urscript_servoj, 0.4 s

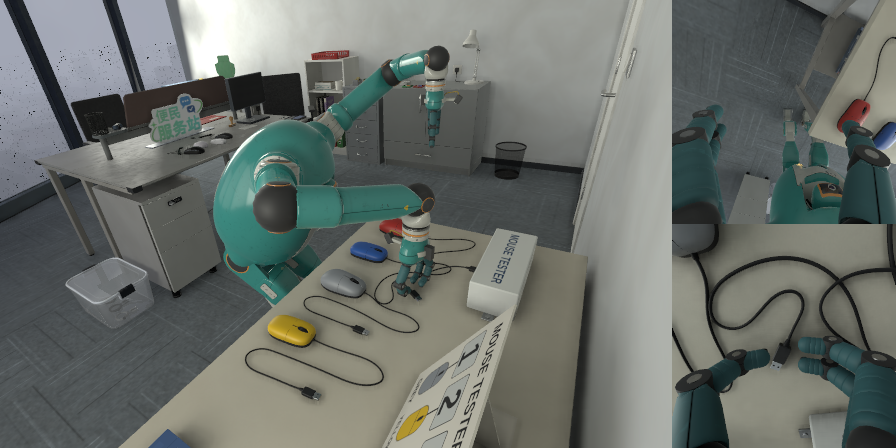R joints 117 97 -90 115 99 -80 -20, 461 -354 14, -2 -4 -100, 46 89 -4, 27, tips 0 -23 129, 12 22 131, -12 22 130. L joints 151 71 -90 98 -59 99 -30, 479 165 237, 0 0 -100, 0 -100 0, 126, tips 0 75 145, 12 -74 147, -12 -74 147. Torso joints 334. Base. Camera 506 -1055 589, -26 83 -48, 96 26 -8
servoj([2.0410, 1.6892, -1.5666, 2.0013, 1.7230, -1.4016, -0.3520]) # right
rq_move(200) # right
set_thumb([0.000, -0.023, 0.129]) # right
set_index([0.012, 0.022, 0.131]) # right
set_middle([-0.012, 0.022, 0.130]) # right
servoj([2.6353, 1.2314, -1.5643, 1.7139, -1.0236, 1.7315, -0.5172]) # left
rq_move(0) # left
set_thumb([0.000, 0.075, 0.145]) # left
set_index([0.012, -0.074, 0.147]) # left
set_middle([-0.012, -0.074, 0.147]) # left
set_torso([0.334])
set_base([0.000, 0.000, 0.0000])

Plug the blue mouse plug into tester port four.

servoj([2.0286, 1.6840, -1.5542, 1.9920, 1.7338, -1.4055, -0.0688]) # right
set_middle([-0.012, 0.022, 0.131]) # right
set_base([0.000, 0.000, 0.0002])
